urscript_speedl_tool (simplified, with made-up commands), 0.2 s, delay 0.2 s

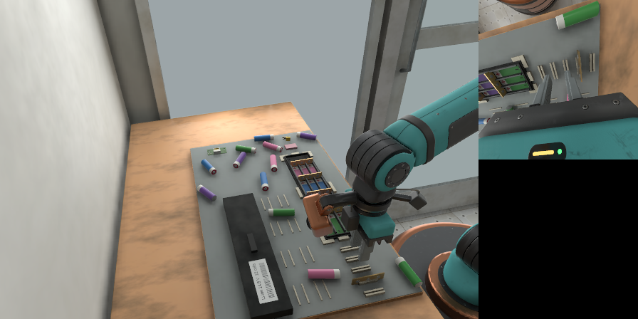R 214 588 487, 0 100 1, 19 1 -98, 27. Camera 648, -3 58 81, 100 6 0

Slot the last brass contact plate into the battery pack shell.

speedl(in_tool([-0.001, 0.023, 0.016, 0.00, 0.00, 0.00]), a=5)
rq_move(193)
